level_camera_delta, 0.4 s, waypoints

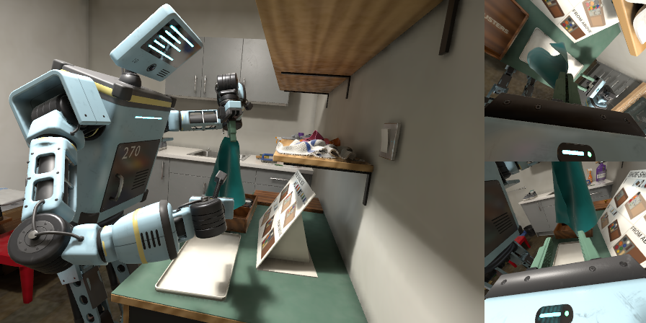R -63 237 750, -4 12 99, 100 -1 4, 48. L -28 65 936, 17 94 -29, 32 -33 -89, 2. Base. Camera 1259, 1 15 99, 100 -9 0

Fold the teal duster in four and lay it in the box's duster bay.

R510495520497492500497 L504500500505521495498 B500500500
